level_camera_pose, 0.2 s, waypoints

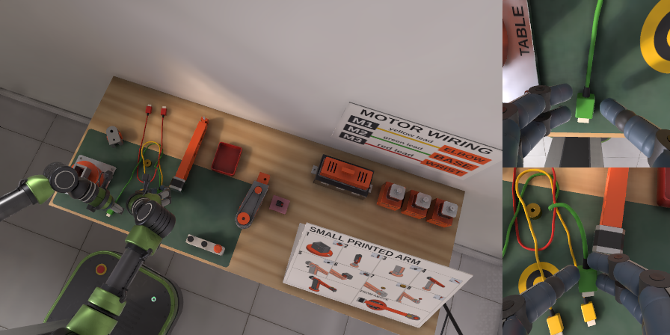R -285 1183 272, 11 87 49, 99 -7 -10, 10, tips 0 -14 145, 12 10 147, -12 15 147. L -452 1259 240, -2 100 -4, 91 0 -41, 25, tips 0 21 145, 12 -21 146, -12 -21 146. Base. Camera 1285, -1 96 28, 100 1 0
R429796318511587549599493490010t500500500i500500500m500500500 L387815310498600496591500459025t500500500i500500500m500500500 B500500500

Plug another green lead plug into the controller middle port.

R429796318511587549599493490000t500511496i500490496m500490497 L387817310498600496591500460025t500501500i500500501m500500501
